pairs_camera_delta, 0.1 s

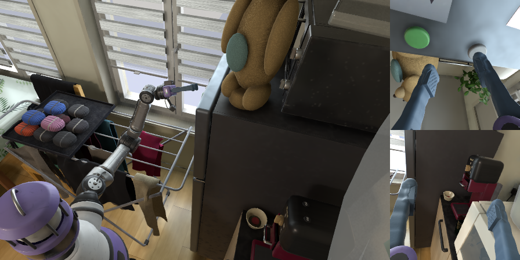R -48 471 470, 54 -53 65, 84 42 -34, 100. L -10 -184 1019, 96 -10 -25, 22 -21 95, 52. Camera 2152, 3 -69 -72

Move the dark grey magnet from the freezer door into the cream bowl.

R: position x=+0 y=+0 z=+0 | L: position x=+22 y=-27 z=+25 rotation rx=-0.8 ry=+1.3 rz=-1.3
